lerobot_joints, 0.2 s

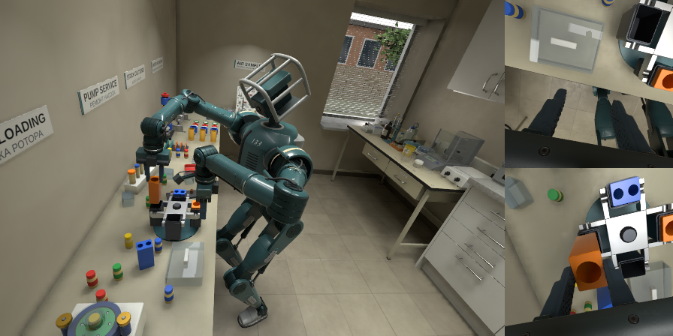R joints 113 7 -108 73 -65 83 -13, 502 3 234, 2 -1 -100, -96 28 -2, 36. L joints 115 55 -103 125 -74 88 -128, 359 201 215, 0 0 -100, -28 -96 0, 56. Torso joints 355. Base. Camera 534 849 762, -41 -78 -48, -91 39 14
{"right_j1.pos": 113.3, "right_j2.pos": 6.9, "right_j3.pos": -107.9, "right_j4.pos": 73.2, "right_j5.pos": -64.7, "right_j6.pos": 83.4, "right_j7.pos": -12.6, "right_grip.pos": 33, "left_j1.pos": 114.6, "left_j2.pos": 54.9, "left_j3.pos": -103.1, "left_j4.pos": 124.6, "left_j5.pos": -74.2, "left_j6.pos": 88.3, "left_j7.pos": -128.2, "left_grip.pos": 51, "t1.pos": 355.2, "forward.pos": 0.0, "left.pos": 0.0, "turn_left.pos": 0.0}

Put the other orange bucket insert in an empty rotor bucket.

{"right_j1.pos": 111.8, "right_j2.pos": 6.7, "right_j3.pos": -108.1, "right_j4.pos": 72.6, "right_j5.pos": -64.7, "right_j6.pos": 82.9, "right_j7.pos": -12.9, "right_grip.pos": 29, "left_j1.pos": 114.6, "left_j2.pos": 54.9, "left_j3.pos": -103.1, "left_j4.pos": 124.6, "left_j5.pos": -74.2, "left_j6.pos": 88.3, "left_j7.pos": -128.2, "left_grip.pos": 51, "t1.pos": 355.3, "forward.pos": 0.1, "left.pos": 0.2, "turn_left.pos": 0.0}
